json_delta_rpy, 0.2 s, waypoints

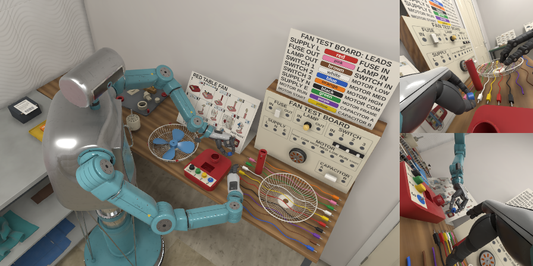R 594 -94 92, 40 59 -70, 1 76 65, 96, tips 15 -12 123, 21 106 124, 4 106 125. L 603 74 87, 32 -43 -84, -92 6 -39, 7, tips 15 -31 124, 15 -63 125, 6 -45 63. Base. Camera 265 -932 1281, 13 69 -71, 99 -16 2

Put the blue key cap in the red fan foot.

{"right": {"position": {"x": -0.1, "y": 0.2, "z": 0.1}, "thumb": {"thumb_x": -0.1, "thumb_y": 0.1, "thumb_z": 0.0}, "index": {"index_x": 0.0, "index_y": -0.1, "index_z": 0.0}}, "left": {"position": {"x": -6.8, "y": -12.3, "z": 2.7}, "rotation": {"roll": 5.6, "pitch": -3.3, "yaw": -6.2}, "grip": 0.00, "thumb": {"thumb_x": 0.4, "thumb_y": -10.4, "thumb_z": -3.3}, "index": {"index_x": 1.4, "index_y": 10.6, "index_z": -3.4}, "middle": {"middle_x": 0.0, "middle_y": -0.1, "middle_z": 0.0}}}
